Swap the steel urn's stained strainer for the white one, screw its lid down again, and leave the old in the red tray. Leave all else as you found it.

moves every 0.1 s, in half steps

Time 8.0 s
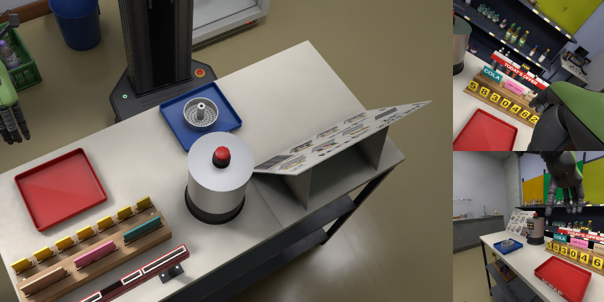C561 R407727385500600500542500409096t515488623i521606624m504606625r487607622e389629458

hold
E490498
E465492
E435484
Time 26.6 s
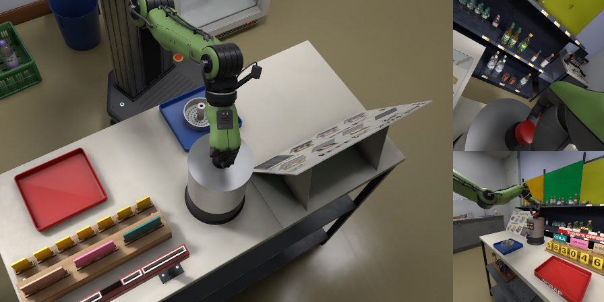C561 R519738372497600499510499400023t516521624i515573626m507544566r490541559e474711453

R490502503494586435500m500500506
R489502505486574434500m499500505r500500504
R491504507479554439500
R493504507478534449500m500500502
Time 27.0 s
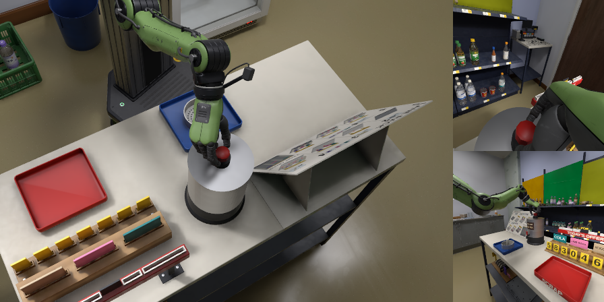C561 R518738372539590481457499410023t515521624i515574626m506543573r490540565e464720457

R497502506485516470500
hold
hold
hold
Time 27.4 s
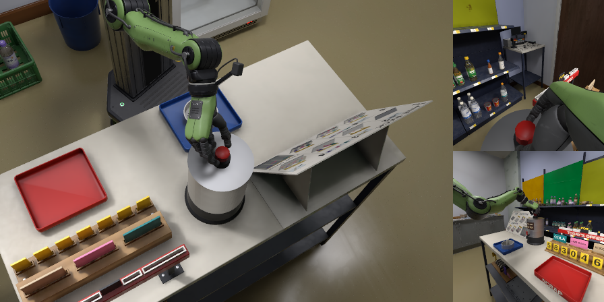C561 R518738372549583472451500413023t515521624i515574626m506543574r490540566e459723460

R500500500t500504500i500494499
hold
Rt500504500i500494500
Rt500504500i500501500
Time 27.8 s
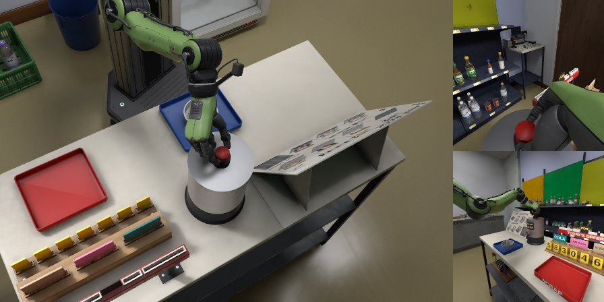C561 R518738372549583473451500413017t515524624i515569625m507543574r490540566e459723460

hold
Rt500501500i501496499
Rt500507498i501488498m500500498r500500499
Rt501514496i502483496m500500497r500500497
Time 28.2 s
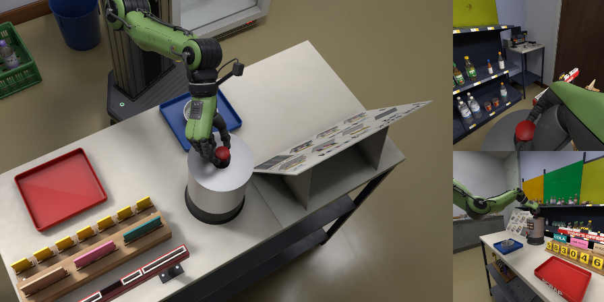C561 R518738372548583473451500413015t515526624i515569625m507543574r490540565e459723460

R502500500502498504500t501516496i502482496m500500497
R504498498511488523500t501516496m500500497r500500497
R509496495521470547500m500500497r500500497
R513496493523446565500m500500497
